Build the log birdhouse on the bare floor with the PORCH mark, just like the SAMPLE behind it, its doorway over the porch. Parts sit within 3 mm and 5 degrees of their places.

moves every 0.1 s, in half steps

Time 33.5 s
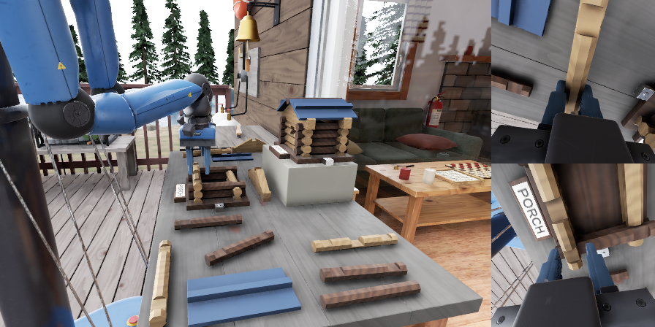C518 R471568432500600501600500508036e424517368 L462576510498600500543501410022e397518465

R539492426499538502500 L537454434498450501500
R544500417500542500500 L542458424498446501500
R547508413500546500500 L546466417498442501500
R550514410498548499500 L548476410499440502500
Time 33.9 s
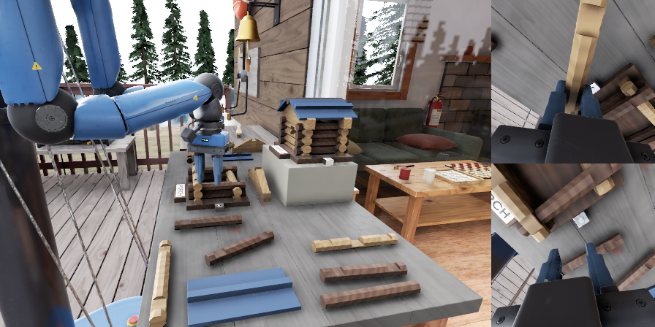C518 R481569414499600501597501475036e421518362 L471568493497600499577501436022e398518466

R551520406498548499500 L552486404500440500500
R552526404498548499500 L552496402500442500500
R551530406498548499500 L550504402501442498500
R548530410498546499500 L550510402501440496500
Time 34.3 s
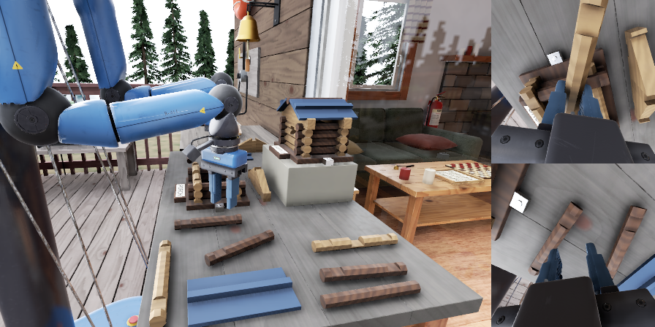C518 R491573395499600501584502445036e419518360 L481567474498600499595502470022e403517466

R544528417497544497500 L549514406501442496500
R540528424497540497500 L546516411501446498500
R534526437498532499500 L538516423501454498500
R529520450498526499500 L530516438499462498500
